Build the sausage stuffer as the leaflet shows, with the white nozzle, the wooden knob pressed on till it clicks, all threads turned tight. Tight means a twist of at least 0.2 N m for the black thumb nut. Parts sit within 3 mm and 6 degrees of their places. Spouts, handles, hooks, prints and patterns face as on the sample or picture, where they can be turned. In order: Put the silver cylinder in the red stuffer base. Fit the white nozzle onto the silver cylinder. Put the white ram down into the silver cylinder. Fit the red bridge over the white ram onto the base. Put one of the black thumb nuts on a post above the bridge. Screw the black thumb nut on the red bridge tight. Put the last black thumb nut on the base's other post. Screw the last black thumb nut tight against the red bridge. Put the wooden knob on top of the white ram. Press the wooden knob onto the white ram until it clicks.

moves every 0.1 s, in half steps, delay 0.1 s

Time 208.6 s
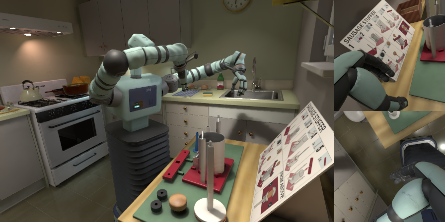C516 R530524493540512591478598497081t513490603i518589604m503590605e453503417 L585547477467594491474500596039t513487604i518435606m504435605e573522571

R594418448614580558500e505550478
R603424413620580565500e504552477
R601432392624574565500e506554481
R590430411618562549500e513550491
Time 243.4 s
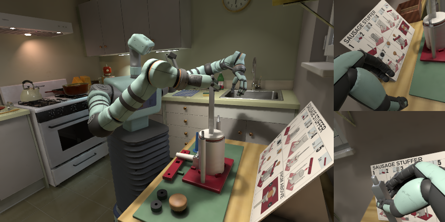C516 R536525402553542574581499442009t513529604i518550606m504552605e437553402 L585547477467594491474500596039t513487604i518435606m504435605e573522572

R497506501
R497516501
R497528501
R500538500
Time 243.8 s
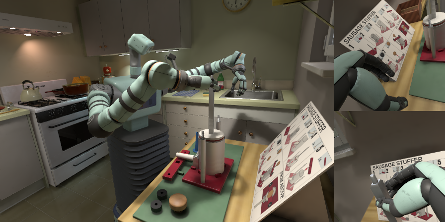C516 R536526403553541574581499442009t515529604i519550606m504552605e437554402 L585546477467594491474500596039t513487604i518435606m504435605e573522572

R501546498
R502548496
R502548496499500502500
R499546497
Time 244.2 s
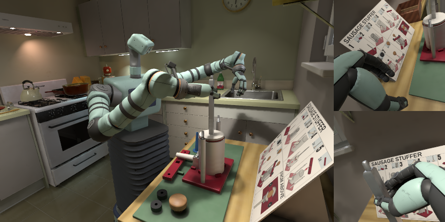C516 R536533402554541574582498442009t519530604i519551606m504552605e436560403 L585547477467594491474500596039t513487604i518435606m504435605e573522571

R498546499
R499544502
R499546502
R498546499
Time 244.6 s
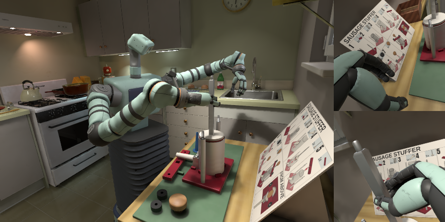C516 R536539403554541574582498442009t519530604i519551606m504552605e435563404 L585547477467594491474500596039t513487604i518435606m504435605e573522571

R498546499
R498546499e500530511
R498546499
R498546499
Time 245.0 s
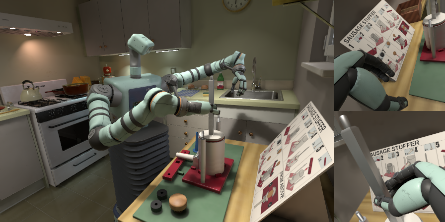C516 R536547403554541574582497442009t519530604i519551606m504552605e434569406 L585547477467594491474500596039t513487604i518435606m504435605e573522571

R498542499
R498538499
R498528499
hold
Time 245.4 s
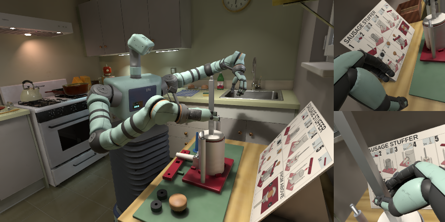C516 R536552402554541574582497442009t519530603i519551606m504552605e433572407 L585547477467594491474500596039t513487604i518435606m504435605e573522571

hold
Rt499516494i498487495m500494498
Rt500499500i500499500m500499500
Ri500501500m500501500
Rt499499500i500501500m500501500
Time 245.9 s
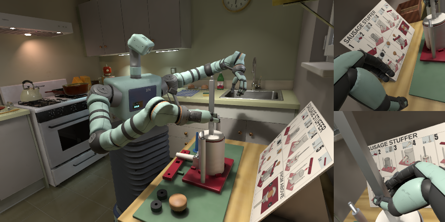C516 R536554402553541574582498442012t520528604i519552607m505553606e433573407 L585547477467594491474500596039t513487604i518435606m504435605e573522571

R497500503t499499500i500502500m500502500
Rt499499500i500503500m500503500
Rt497495500i500506499m500505500
Rt495495500i499504499m499504500
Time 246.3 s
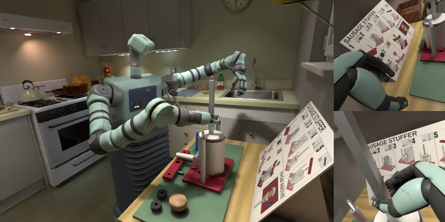C516 R536554402553542574581499442017t519526604i519555606m505556605e433573407 L585547477467594491474500596039t513487604i518435606m504435605e573522571

Rt495496500m499502499
Ri499500500m499499500
R497492501t498499501
R497482501
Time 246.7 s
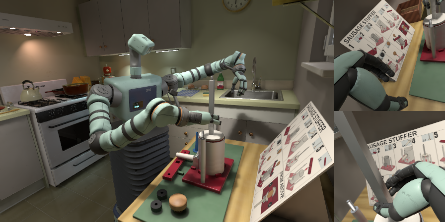C516 R536554402553542574581499442023t514522604i518557606m504557605e433572407 L585547477467594491474500596039t513487604i518435606m504435605e573522571

R497470501t499500500
R496460500
R496452500
R497450501501500498500
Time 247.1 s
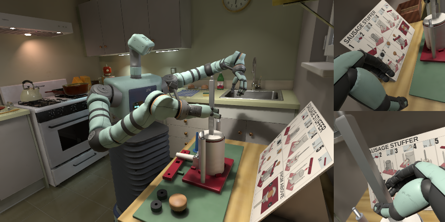C516 R536546402553542574581499442023t513522604i518557606m504557605e434568405 L585547477467594491474500596039t513487604i518435606m504435605e573522571

R497450501
R496450500
R496450500
R497450503501500498500
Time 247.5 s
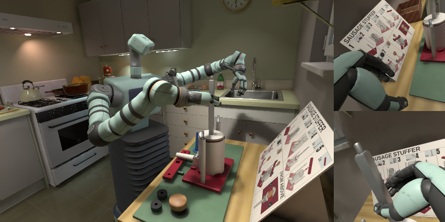C516 R536535402553541574582498442023t513522604i518557606m504557605e435561403 L585547477467594491474500596039t513487604i518435606m504435605e573522571

R497450503
R496450500
R496456500499500497500
R497466501
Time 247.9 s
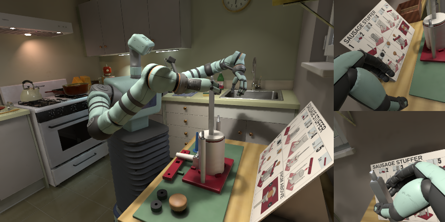C516 R535525402554541574582498442023t513522604i518557606m504557605e437554402 L585547477467594491474500596039t513487604i518435606m504435605e573522571

R497478501
hold
R496496500
Rt500502501i500496500m500497500
Rt500504501i500494500m500494500
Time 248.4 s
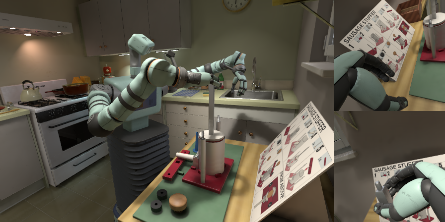C516 R535523402554540574582497442023t513522604i518557606m504557605e437553402 L585547477467594491474500596039t513487604i518435606m504435605e573522571

Rt500504500i500494500
Rt499506500i500495500m500499500
Rt499506499i500499499
hold
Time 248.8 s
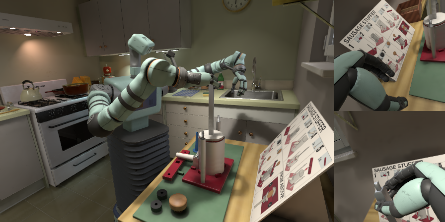C516 R535523402554540574581497442014t513526605i518552606m504553606e437553402 L585547476467594491474500596039t513487604i518435606m504435605e573522571

Rt501506498i499493498m500496499
Rt502517493i499483494m500491496
Rt504528486i498476490m500487494
Rt504531483i498475488m501487494
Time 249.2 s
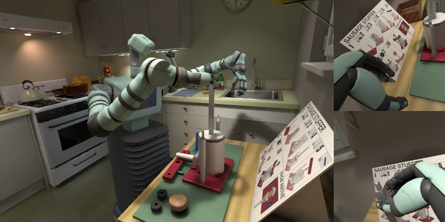C516 R536523402554540574582497442010t513529604i519551605m503552605e437553402 L585547477467594491474500596039t513487604i518435606m504435605e573522572

hold
Ri497477489
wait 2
R496506500t506535479i498472485m499486493
R496516500t506536478i499471485m499485493
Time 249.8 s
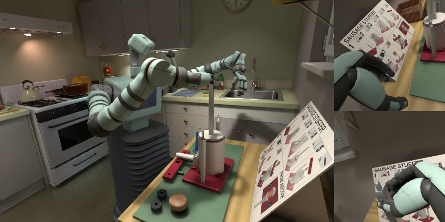C516 R536523402554540574581497442009t513530604i517551605m505552605e437553402 L585547477467594491474500596039t513487604i518435606m504435605e573522572

R496526500i498471484
R498536499
R501546498t504537477
R503550497
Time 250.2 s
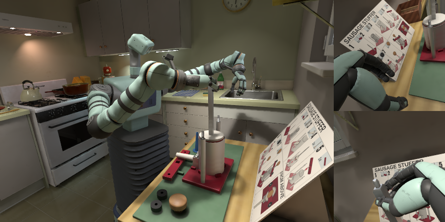C516 R535526403555539574582496442008t517530604i519551606m501552605e436557403 L585546477467594491474500596039t513487604i518435606m504435605e573522571

R503550497
R502548496
R501548498
R501548498e499530508
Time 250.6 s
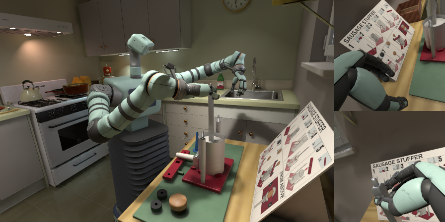C516 R535533403555539574582495442008t519530604i519551606m501551605e435561403 L585547477467594491474500596039t513487604i518435606m504435605e573522571

R501548498e500530509
R501550498
R501548498
R501548498
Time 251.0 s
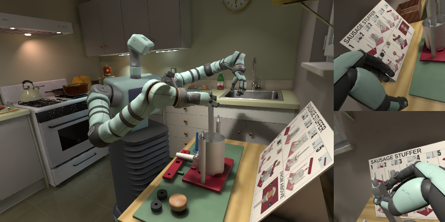C516 R535539403555539574582495442008t520530604i519551606m501551605e435565405 L585547477467594491474500596039t513487604i518435606m504435605e573522571

R501548498
R501548498
R500548500
R500548500
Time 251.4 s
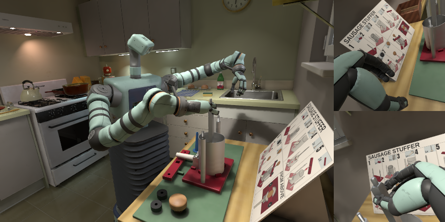C516 R535546403555539574581495442008t520530604i519551606m501551605e433570406 L585547477467594491474500596039t513487604i518435606m504435605e573522571

R501544498
R501540498
R500532500
hold
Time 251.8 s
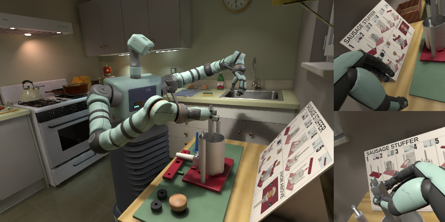C516 R535551403555539574581495442008t521530604i519551606m501551605e433573407 L585547477467594491474500596039t513487604i518435606m504435605e573522571

hold
hold
R501520498
R501524498
R498526499
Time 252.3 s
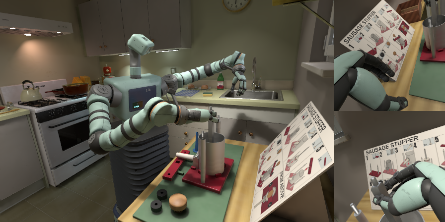C516 R535552403555539574581495442008t521530604i519551606m501551605e433573408 L585547477467594491474500596039t513487604i518435606m504435605e573522571

R498528499
R500530500
R500530500
R500528500
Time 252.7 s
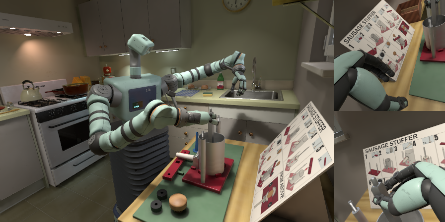C516 R535555403555539574581495442008t521530604i519551606m501551605e432575408 L585547477467594491474500596039t513487604i518435606m504435605e573522571

R501526498
hold
hold
hold
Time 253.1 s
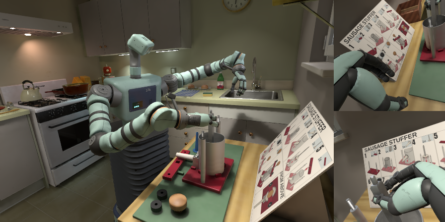C516 R535556402555539574581495442008t522530604i519551606m501551605e432575408 L585547477467594491474500596039t513487604i518435606m504435605e573522571

R499514502
R499508502
R499504502
R497500501t499529484i497478489m502490495
R497500501t499511496i499492497m501496498
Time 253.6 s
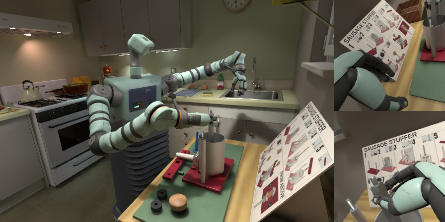C516 R535555402555540574581496442008t521530604i519551606m501551605e432575408 L585547477467594491474500596039t513487604i518435606m504435605e573522571

Rt501500500i500501500m500501500
Rt501499500i500502500
Rt500499500i500502500m500502500
Rt500499500i500502500m500502500
